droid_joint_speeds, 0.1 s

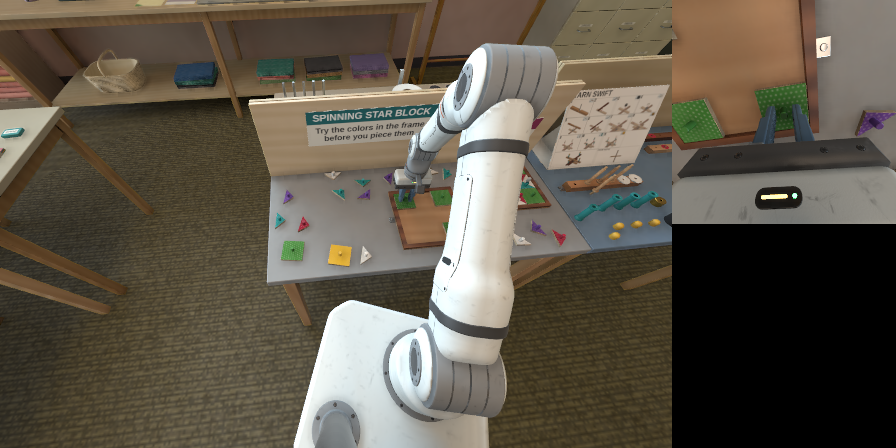R joints -8 45 103 0 33 -8, 592 73 30, -1 0 -100, -28 96 0, 22. Torso joints 539. Base. Camera -9 168 736, 52 14 -84, 25 -97 0

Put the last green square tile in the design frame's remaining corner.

[-0.14, -0.31, 0.17, 0.00, 0.14, 0.14, 0.80, -0.001, 0.000, 0.000, 0.00]
